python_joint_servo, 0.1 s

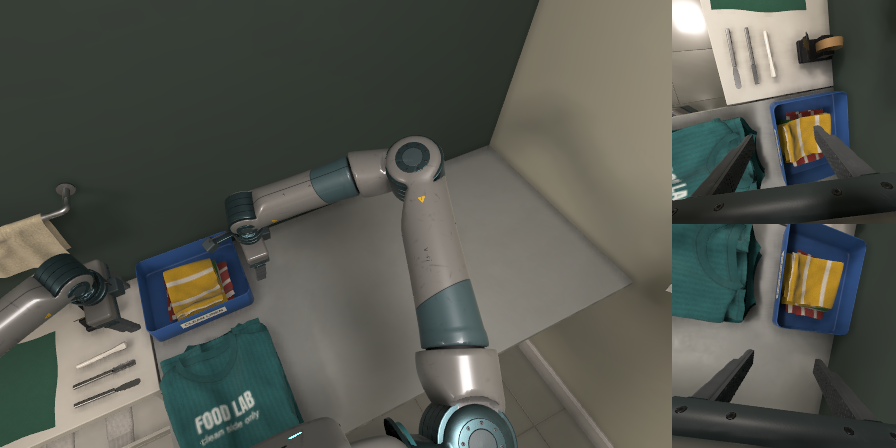R joints 108 23 -111 102 -91 67 -12, 653 -64 259, 26 5 -96, 97 0 26, 95. L joints 97 47 -96 108 -98 79 -29, 650 248 259, 26 -4 -96, 96 0 26, 95. Torso joints 787. Base. Camera 46 -51 1119, 56 -23 -79, -42 -91 -4
right.servo_j([1.891, 0.404, -1.942, 1.784, -1.588, 1.173, -0.202])
right.gripper.move(0.095)
left.servo_j([1.699, 0.827, -1.672, 1.883, -1.708, 1.372, -0.504])
left.gripper.move(0.095)
torso.move(0.787)
base.move(0.000, 0.000, 0.000)

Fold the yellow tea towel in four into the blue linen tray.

right.servo_j([1.949, 0.495, -1.938, 1.897, -1.522, 1.242, -0.206])
right.gripper.move(0.104)
left.servo_j([1.745, 0.869, -1.661, 1.968, -1.645, 1.458, -0.469])
left.gripper.move(0.105)
